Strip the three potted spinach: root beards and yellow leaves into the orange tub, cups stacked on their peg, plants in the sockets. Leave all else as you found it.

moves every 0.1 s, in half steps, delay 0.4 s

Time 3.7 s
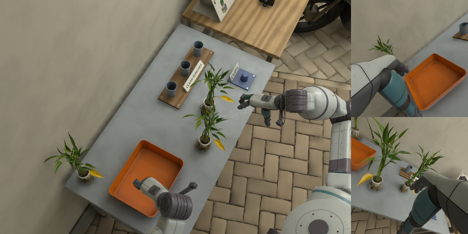C564 R588842424500600500421500562119t521486652i530630654m506630655e697857432 L481837331500600500578500438119t522514652i530370654m506370654e477830212

hold
R500496500 L500494500
R502484499e504482499 L502484499e498512513
R502470499e507464496 L502470499e497512521
R502456499e509452495 L502460499e500502524
R502450499e502452496 L502450499e501490523
R500442500501500502500e497450497 L500442500e503482524
R500444500e497450497 L501444502e503476521
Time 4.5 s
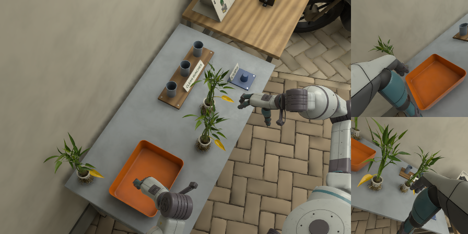C564 R588840424500600500421500561119t521486652i530630654m506630655e697856432 L481835331500600500578500438119t522514652i530370654m506370654e477831213

R500452500e500450497 L501452502e505474515
R500458500e503454497 L501458502e505474512
R500456500e500458497 L500458500e505476512
R500456500e500456497 L500456500e505474512
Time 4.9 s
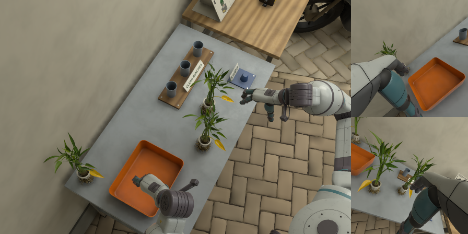C564 R588828424499600500421499562119t521486652i530630654m506630655e697846431 L482823330500600501578500438119t522514652i530370654m506370654e478829218

R498458501e502456496 L500456500e504472510
R498456501e502454499 L500456500e505472512
R500456500e500458497 L498460501e505474512
R500456500e500456497 L498458501e505474512
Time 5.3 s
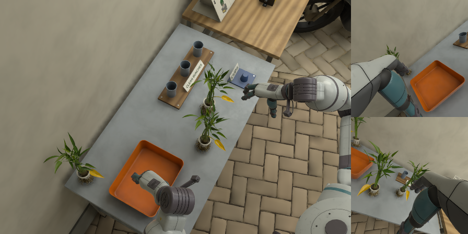C564 R588819424499600500421499561119t521486652i530630654m506630655e697836431 L482814330500600501578500438119t522514652i530370654m506370654e478824221

R500454500e500454497 L498454501e505474515
R500458500e503454497 L500458500e504478517
R500468500e505460496 L501470502e506488516
R498482501499500498500e510468494 L498484501e508496512
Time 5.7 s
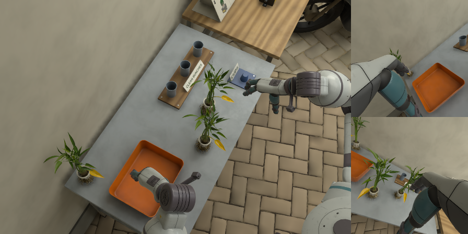C564 R588810424499600500421499561119t521486652i530630654m506630655e697827430 L482805330500600500578500438119t522514652i530370654m506370654e479818223

R498494501 Le505506512
L500504500
hold
hold
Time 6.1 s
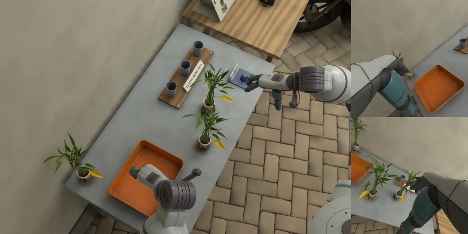C564 R588802424499600500421499562119t521486652i530630654m506630655e698818430 L481797331500600501578500438119t522514652i530370654m506370654e480814226

R500498500 L500496500
hold
B500497500
B501493501
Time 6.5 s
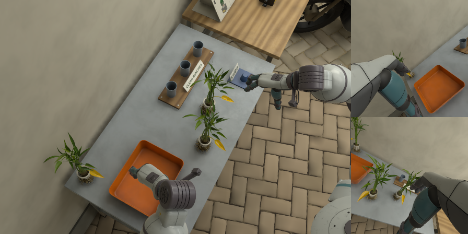C564 R588802424500600500421500561119t521486652i530630654m506630655e698817429 L481798331500600500578500438119t522514652i530370654m506370654e481815227

B503489501
B504485502
B504481502
B505477502
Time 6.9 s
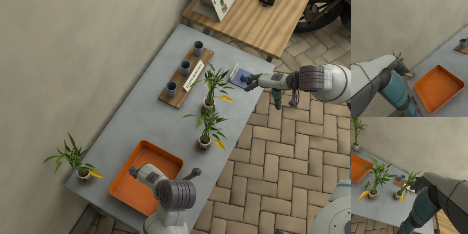C564 R588802424500600500421500561119t521486652i530630654m506630655e698817429 L481798331500600501578500438119t522514652i530370654m506370654e481815228

B506473502
B506470503
B507467504
B508465504
